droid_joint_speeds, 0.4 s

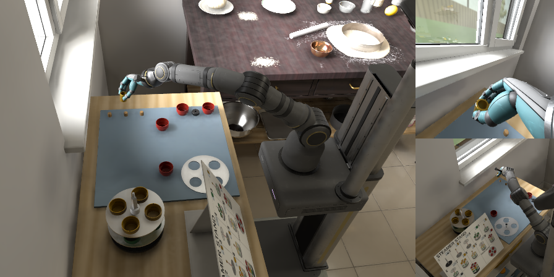R joints 1 50 -42 70 54 22 24, 666 -278 198, 57 20 -80, 34 -94 1, 20, tips 13 23 104, 18 55 105, 3 56 105. Torso joints 562. Base. Camera 588 807 1095, -16 -68 -72, -99 15 8

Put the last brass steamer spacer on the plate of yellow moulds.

[0.00, -0.45, 0.42, 0.30, 0.03, 0.12, -0.71, 0.94, 0.000, 0.000, 0.000, 0.000, 0.000, 0.000, 0.000, 0.000, 0.000, 0.000, 0.000, 0.000, 0.000]
